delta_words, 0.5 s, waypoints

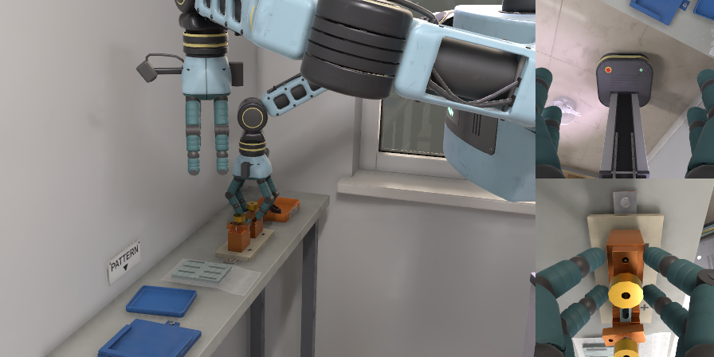R -32 548 1487, 0 100 0, 94 0 -33, 29, tips 19 -23 130, 19 22 131, -19 23 131, -19 -22 130. L -81 258 933, 0 100 0, -8 0 100, 112, tips 19 66 131, 19 -66 131, -19 -66 131, -19 66 131. Base. Camera 618, 0 30 95, 100 -1 0

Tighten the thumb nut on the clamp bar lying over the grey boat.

R left 1 up 11 near 6 ccw 4 open 5t500497501i500503500m500502500r500497501 L right 0 B500500500
